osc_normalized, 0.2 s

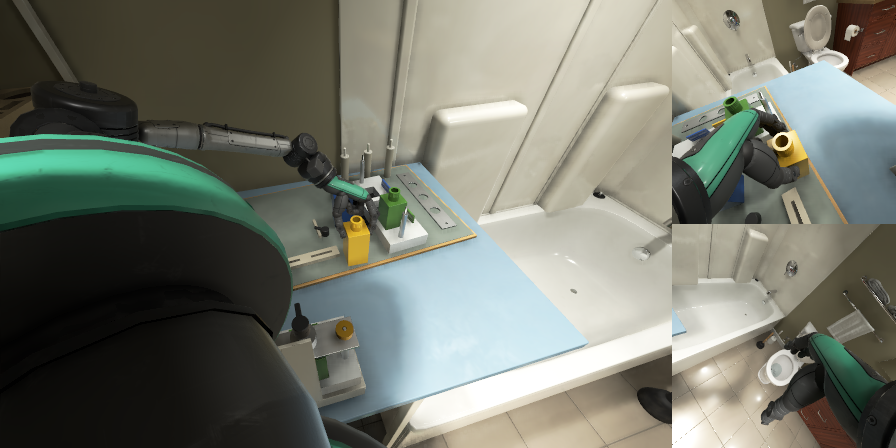R 423 -420 512, 0 0 -100, 100 0 0, 96, tips 15 -12 123, 21 106 124, 4 106 125, -13 107 122, -28 104 102. L 392 386 107, -19 -36 -91, -88 48 0, 46, tips 15 -15 124, 23 -77 125, 7 -76 125, -10 -40 60, -21 -40 55. Base. Head 50 42. Camera 68 64 558, 46 57 -69, 76 -65 -2

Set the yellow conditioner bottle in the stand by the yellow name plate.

[0.000, 0.000, 0.000, 0.000, 0.000, 0.000, -1.00, 0.000, 0.000, 0.000, 0.000, 0.000, 0.000, 0.000, 0.000, 0.000, 0.000, 0.000, 0.000, 0.000, 0.000, 0.000, 0.001, 0.000, 0.014, 0.000, 0.000, 0.000, 0.34, 0.000, 0.000, 0.000, 0.000, 0.000, 0.000, 0.000, 0.000, 0.000, 0.000, -0.003, -0.011, 0.005, -0.007, -0.006, 0.000, 0.000, 0.000, 0.000, 0.000]
